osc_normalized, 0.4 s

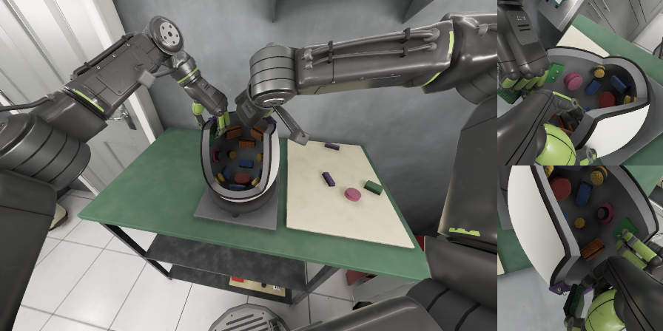R 525 -174 302, 76 -60 -24, 32 67 -67, 21, tips 15 22 124, 15 71 125, 6 45 63, -10 43 56, -22 41 51. L 547 -21 246, 24 8 -97, 47 86 18, 27, tips 17 -23 124, 27 -66 125, 9 -64 125, -10 -42 56, -22 -42 51. Base. Camera 104 -20 500, 71 -18 -68, -24 -97 0

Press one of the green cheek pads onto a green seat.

[-0.139, 0.173, -0.165, -0.683, 0.350, 0.215, 0.87, 0.003, 0.035, -0.015, 0.004, -0.028, -0.011, 0.000, 0.000, 0.000, 0.000, 0.000, 0.000, 0.000, 0.000, 0.000, -0.001, 0.003, 0.000, 0.000, 0.000, 0.000, 0.75, 0.000, 0.000, 0.000, 0.000, 0.000, 0.000, 0.000, 0.000, 0.000, 0.000, 0.000, 0.000, 0.000, 0.000, 0.000, 0.000, 0.000, 0.000]
